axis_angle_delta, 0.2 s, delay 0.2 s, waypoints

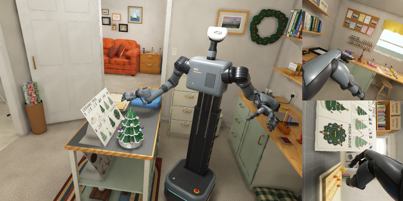R 314 -600 137, -22 -75 -62, 87 -44 22, 19, tips 17 21 123, 26 71 125, 6 44 75, -13 40 66. L 369 419 339, 83 -33 -46, -47 -86 -22, 96, tips 17 13 122, 29 -106 123, 6 -107 125, -18 -107 121. Base. Camera 1453 450 836, -75 -51 -41, -58 81 5

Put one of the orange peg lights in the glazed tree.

right position: -0.8 -10.9 -2.9; rotation: 0.32 -0.12 -0.94 15.2; gripper: 1.9; thumb: 0.0 0.0 0.0; index: 0.0 0.0 0.0; middle: 0.0 0.0 -0.1; ring: 0.0 0.0 0.0
left position: 0.0 0.0 0.0
base: 0.0 0.0 0.0
